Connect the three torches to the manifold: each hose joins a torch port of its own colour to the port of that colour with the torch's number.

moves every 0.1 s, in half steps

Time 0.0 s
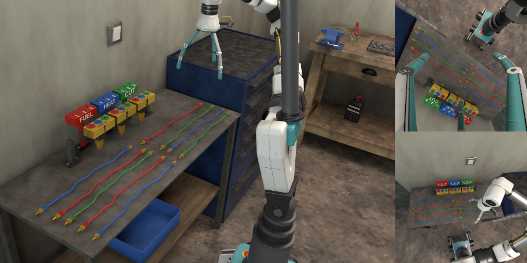C532 R517643592500600500458500409175t500404700i583548700m417548700e590595636

R501498498
R501492498t500506500i495497500m505497500
R501482498t500512500i490494500m510494500
R501474496t500512500i490494500m510494500
R501468496t500511500i491495500m509495500
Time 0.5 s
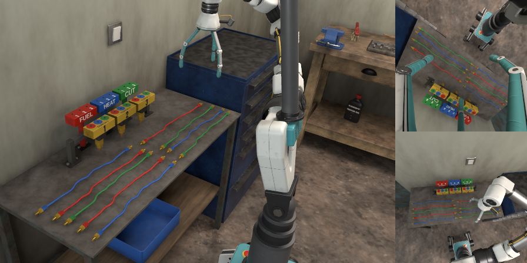C532 R517641592500600500458500409156t500416700i573542700m427542700e590595635

R501472496t500511500i490495500m510495500
Rt500511500i491495500m509495500
Rt500511500i491495500m509495500
Rt500511500i491494500m509494500
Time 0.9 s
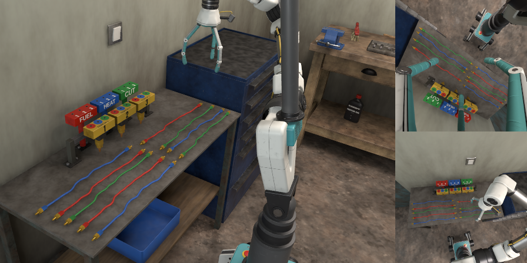C532 R517638592500600500458500409132t500428700i563537700m437537700e590594634

Rt500511500i491494500m509494500
Rt500511500i490494500m510494500
Rt500511500i490495500m510495500
Rt500511500i490495500m510495500
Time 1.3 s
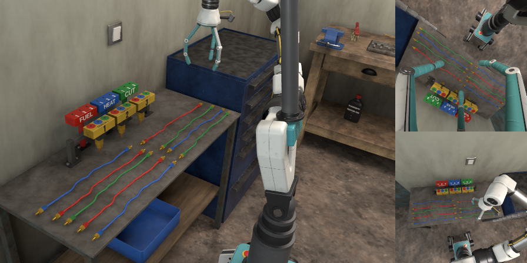C532 R517638592500600500458500409099t500445700i549528700m451528700e590594634

Rt500512500i490494500m510494500
R501496494t500512500i490494500m510494500
Rt500512500i490494500m510494500
Rt500512500i489494500m511494500
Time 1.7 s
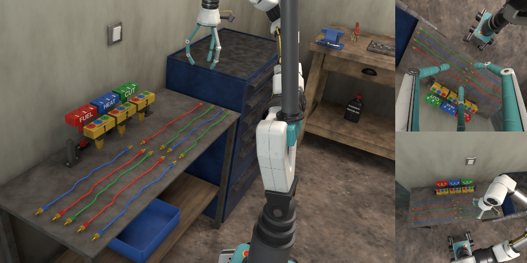C532 R517638592500600500458500409069t500461700i536521700m464521700e590593634

Rt500512500i489494500m511494500
Rt500506500i490494500m510494500
Rt500504500i495497500m505497500
Rt500505499i496498499m504498499
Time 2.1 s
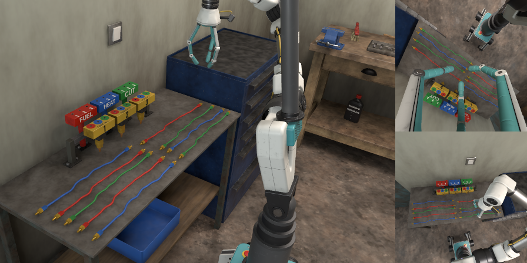C532 R517638592500600500458500409043t500472700i524514700m476514700e590593634

R503496495t500501500i499499500m501499500
R503490495e513490495
R505480495e526466480
R505468495e537444465
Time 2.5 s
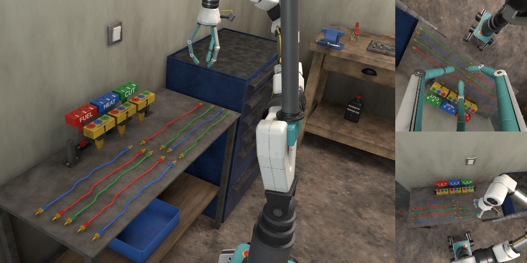C532 R517637592500600500458500409040t500473700i523513700m477513700e591592632

R507456494502500501500e543428457
R505444495e542418451
R503434495e540412450
R501428498e533412449
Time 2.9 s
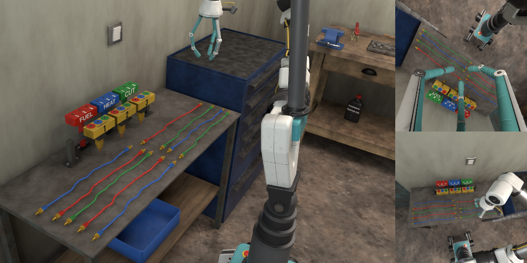C532 R518629591500600500458500409040t500473700i523513700m477513700e598579624

R501432498e524422464
R501438498e514434480
R500442498e507444494
R500442498e502448501
